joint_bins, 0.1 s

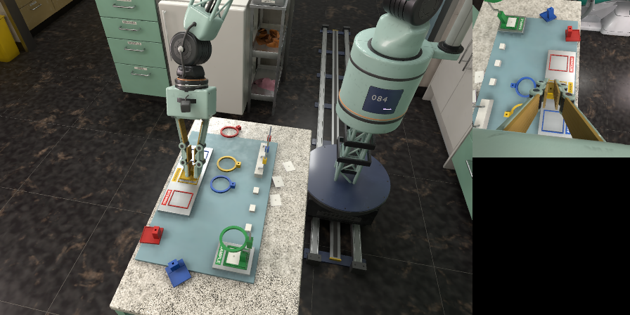R joints 51 49 100 -125 -27 82, 682 -603 66, 44 6 -90, -1 -100 -7, 13. Torso joints 190. Base. Camera 1276 -342 788, -67 -15 -73, -21 98 0

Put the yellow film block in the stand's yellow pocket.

128 128 128 128 128 128 0 128 128 128 128
